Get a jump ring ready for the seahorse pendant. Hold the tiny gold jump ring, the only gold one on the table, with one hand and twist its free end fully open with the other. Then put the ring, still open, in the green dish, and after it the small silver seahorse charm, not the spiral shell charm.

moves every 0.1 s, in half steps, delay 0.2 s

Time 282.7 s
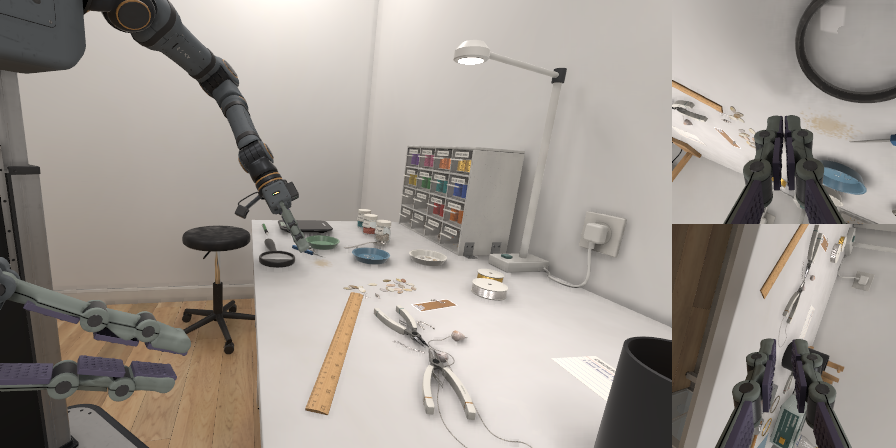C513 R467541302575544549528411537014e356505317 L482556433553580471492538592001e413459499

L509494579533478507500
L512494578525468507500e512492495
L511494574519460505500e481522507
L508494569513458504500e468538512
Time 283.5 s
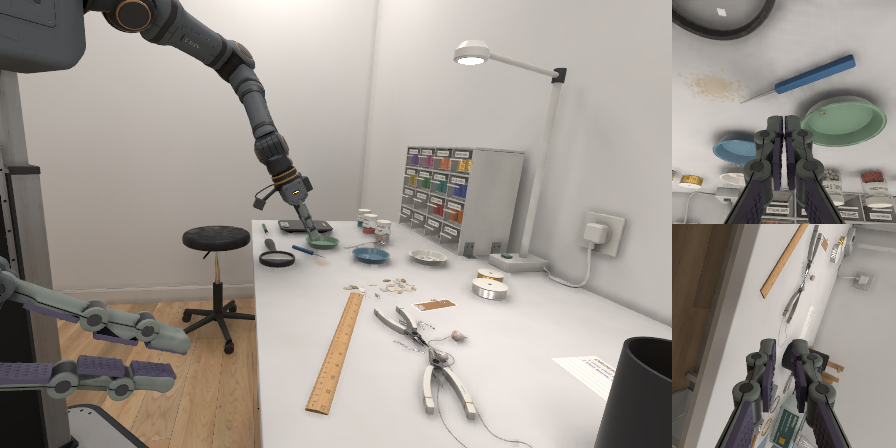C513 R467541302575544549528411537014e356505317 L486556458545588515461504592001e422451497

L507498548504462501500
L505496543501464502500
L504498537501468502500
L506500531502472501500
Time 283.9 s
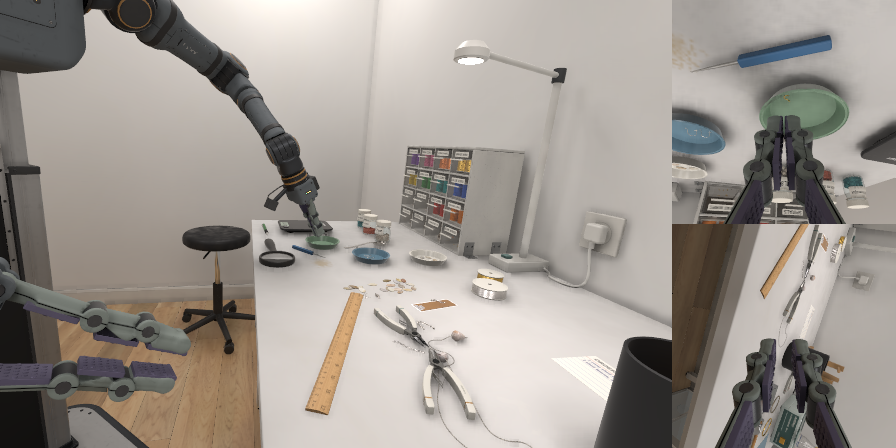C513 R467541302575544549528411537014e356505317 L488556468538588528438502579001e418458497

L505508526502476501500
L503518519500484500500
L499528510500492500500
L497528503
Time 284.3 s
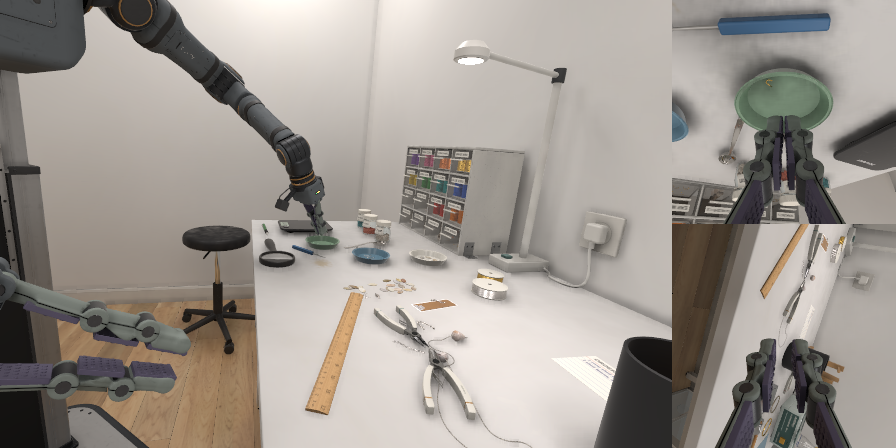C513 R467541302575544549528411537014e356505317 L490557475531588535424500565001e415465496

L498522501
L498512501
L498504499
L498500499
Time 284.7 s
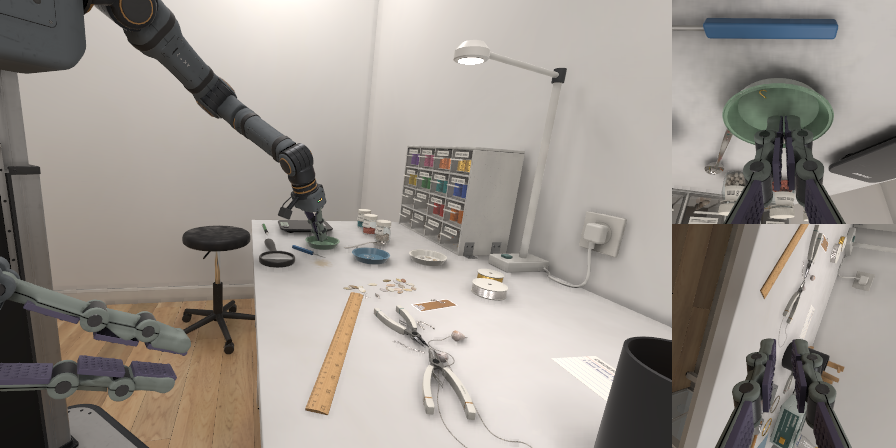C513 R467541302575544549528411537014e356505317 L490562476529588537422500563001e411475493

hold
hold
hold
hold
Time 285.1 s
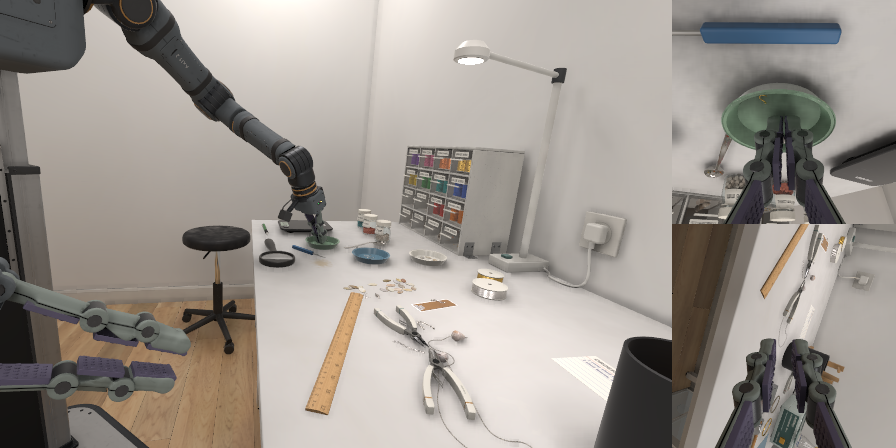C513 R467541302575544549528411537014e356505317 L490563476529588536422500563001e411476492

hold
L496496499
hold
L496496499
L496496499
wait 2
L498498499495498505500
L499500502489498509500
L501500502487500511500
L499500502487500509500
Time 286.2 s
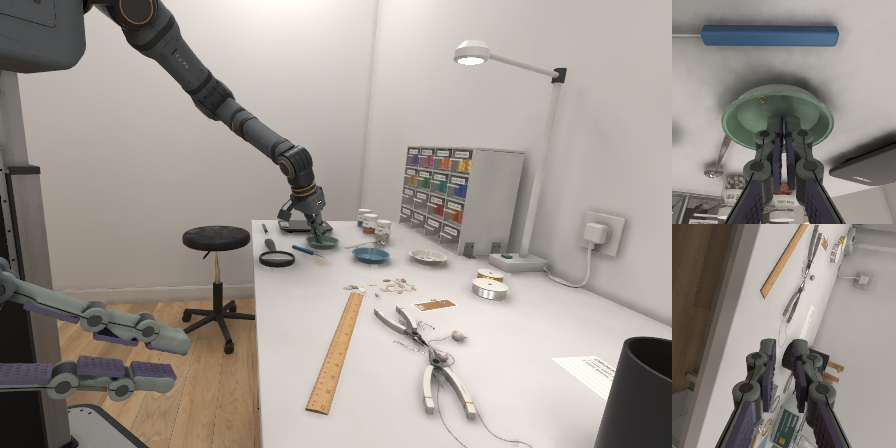C513 R467541302575544549528411537014e356505317 L490563476528589536422500562001e411475492

hold
hold
hold
hold
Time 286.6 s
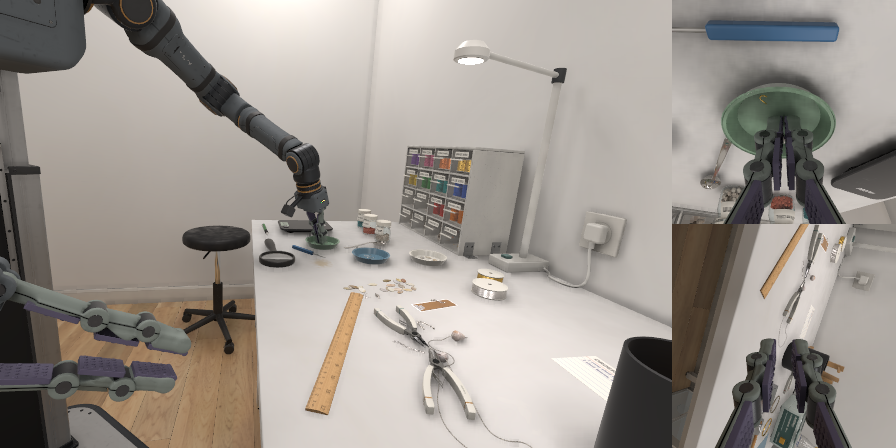C513 R467541302575544549528411537014e356505317 L490563476523593529422500562001e413472493

hold
hold
hold
hold
L498498499500500500510
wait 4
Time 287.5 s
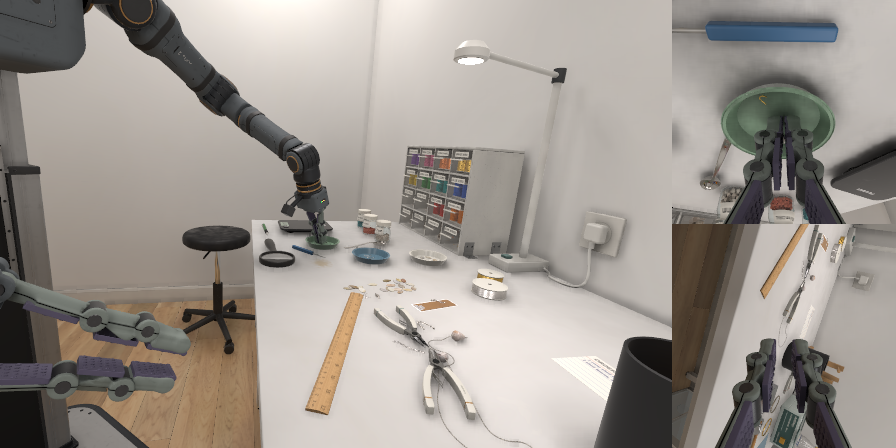C513 R467541302575544549528411537014e356505317 L490563476523593529422500562003e413472493

hold
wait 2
L498480501500500500504
L498462501
L497442497503500497500
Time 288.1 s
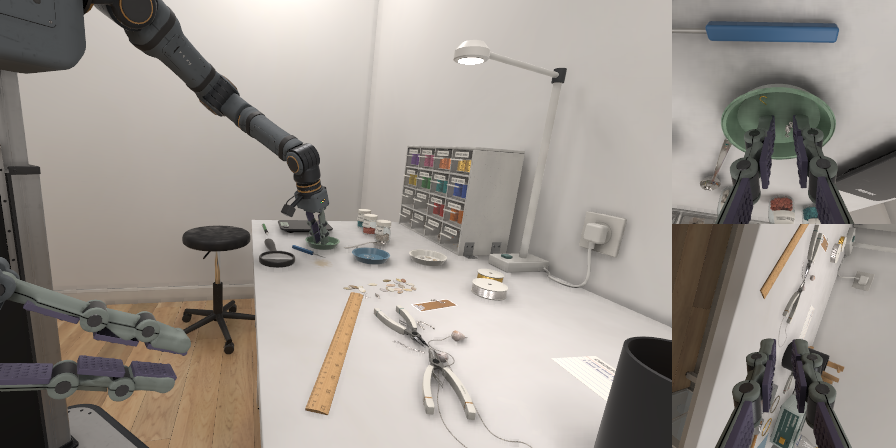C513 R467541302575544549528411537014e356505317 L490564476523593529422500562016e413472493

L495432488506500493500
L489432472513500489500
L483438456520500487500
L480448451523500484500
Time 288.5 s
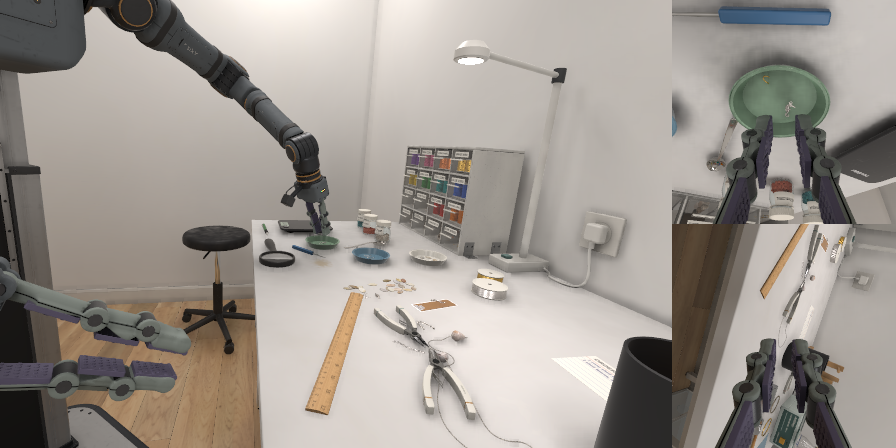C513 R467541302575544549528411537014e356505317 L490555476525592531422501562020e421456497

L481454455524500482500
L484460462521500483500
L485466465516500486500
L488472468513500489500
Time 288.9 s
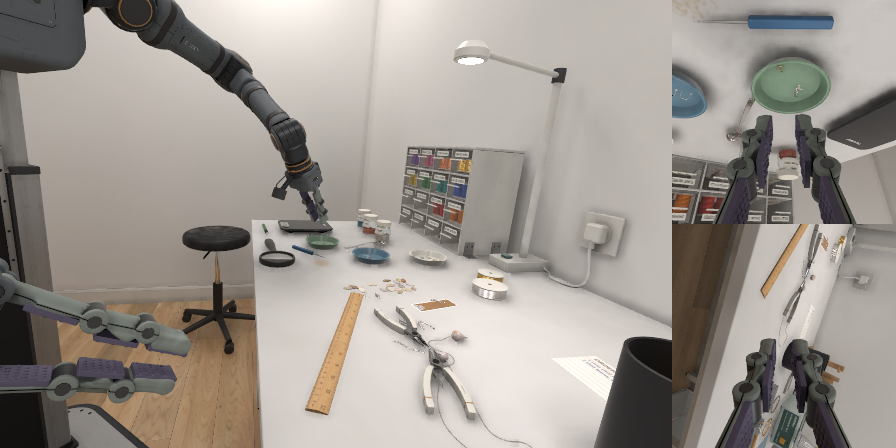C513 R467541301575544549528411537014e356505317 L488546467534584542422500563020e420459496

L490478475510500493500
L494486486
L495492495
hold
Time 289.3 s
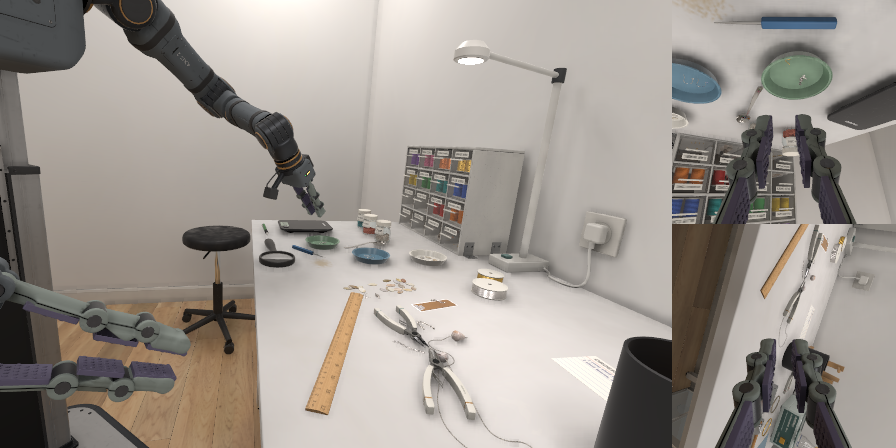C513 R467541302575544549528411537014e356505317 L486541461539578549422500563020e411475492

hold
hold
hold
hold
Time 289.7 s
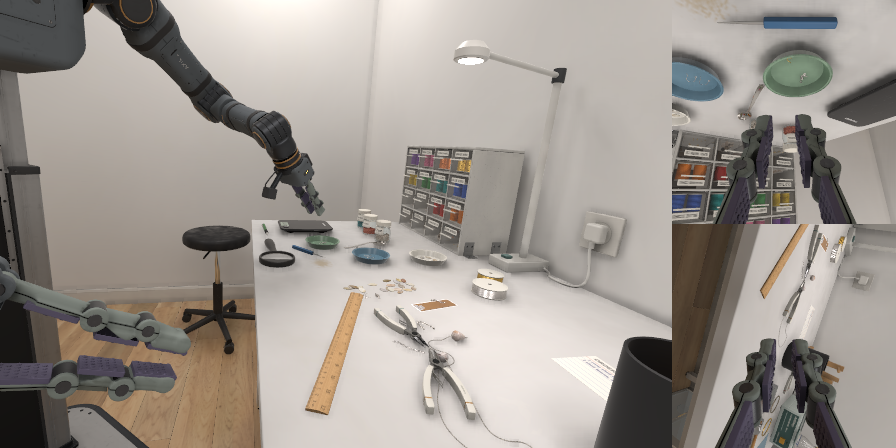C513 R467541302575544549528411537014e356505317 L486540461540577550422500563020e410477492

hold
hold
hold
hold
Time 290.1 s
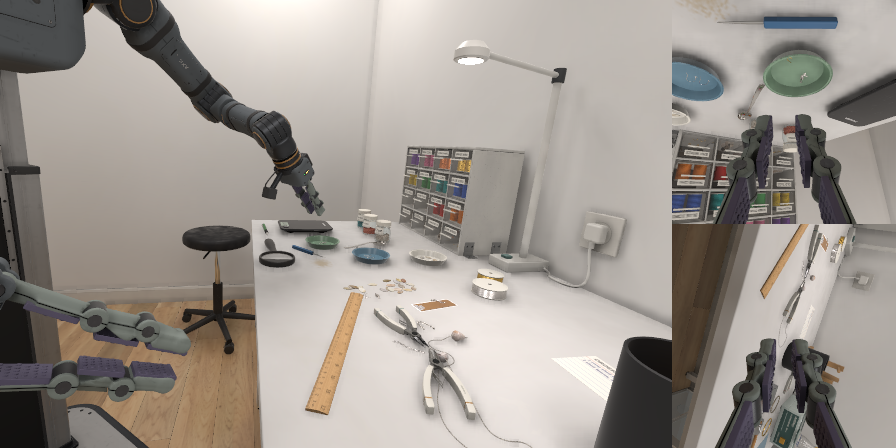C513 R467541302575544549528411537014e356505317 L486540461540577550422500562020e410477491

hold
hold
hold
hold
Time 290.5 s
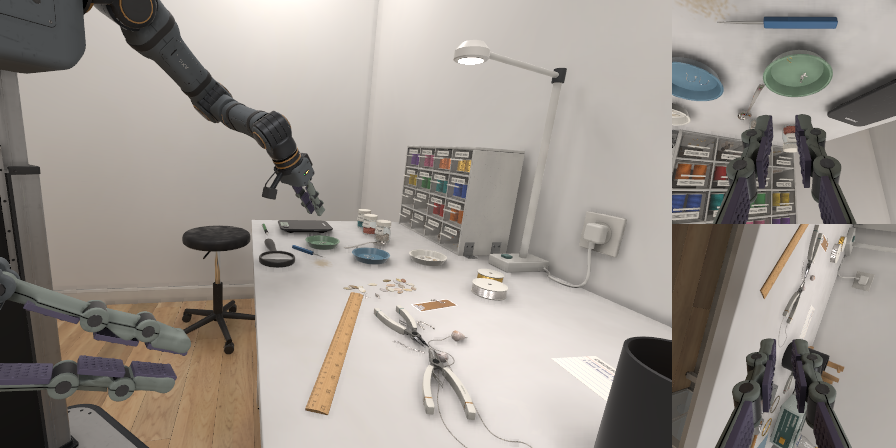C513 R467541302575544549528411537014e356505317 L486540461540577550422500562020e410477491

done
